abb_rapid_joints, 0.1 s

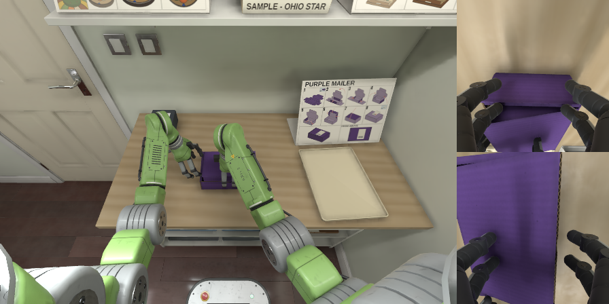R joints -25 0 51 56 133 124 -19, 527 -2 88, 14 0 -99, -99 -1 -14, 90, tips 18 -54 147, 18 52 147, -18 51 147, -18 -55 147. L joints 3 11 37 55 155 130 -43, 568 134 78, 1 -36 -93, 100 2 0, 81, tips 19 48 147, 18 -48 146, -18 -49 147, -18 47 147. Torso joints 760. Base. Head 0 53. Camera 104 1 779, 60 0 -80, 0 -100 0
T_ROB_R: MoveAbsJ [-25.4,0.0,51.3,55.8,133.2,123.9,-19.2], vmax, fine, tool0;
T_ROB_R: g_MoveTo 90.2;
T_ROB_R: Set_thumb [18.4,-54.2,146.6];
T_ROB_R: Set_index [18.4,52.0,146.8];
T_ROB_R: Set_middle [-18.4,50.9,146.8];
T_ROB_R: Set_ring [-18.4,-55.1,146.7];
T_ROB_L: MoveAbsJ [3.1,11.2,37.1,55.2,155.0,129.6,-43.4], vmax, fine, tool0;
T_ROB_L: g_MoveTo 80.5;
T_ROB_L: Set_thumb [18.6,48.5,146.9];
T_ROB_L: Set_index [18.4,-48.1,146.3];
T_ROB_L: Set_middle [-18.4,-49.3,146.5];
T_ROB_L: Set_ring [-18.4,47.3,146.7];
Set_torso [760.2];
Set_base [0.0,0.0,0.0];
Set_head [0.1,52.9];

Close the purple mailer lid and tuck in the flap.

T_ROB_R: MoveAbsJ [-26.1,-2.8,52.9,57.0,132.3,126.2,-19.8], vmax, fine, tool0;
T_ROB_R: g_MoveTo 87.9;
T_ROB_R: Set_thumb [18.4,-51.5,147.2];
T_ROB_R: Set_index [18.4,53.2,146.8];
T_ROB_R: Set_middle [-18.4,52.6,146.8];
T_ROB_R: Set_ring [-18.4,-49.8,147.2];
T_ROB_L: MoveAbsJ [2.5,11.1,35.7,55.2,155.4,127.1,-42.0], vmax, fine, tool0;
T_ROB_L: g_MoveTo 80.7;
T_ROB_L: Set_index [18.4,-48.4,146.3];
T_ROB_L: Set_middle [-18.4,-42.8,148.3];
T_ROB_L: Set_ring [-18.4,50.1,147.2];
Set_torso [759.3];
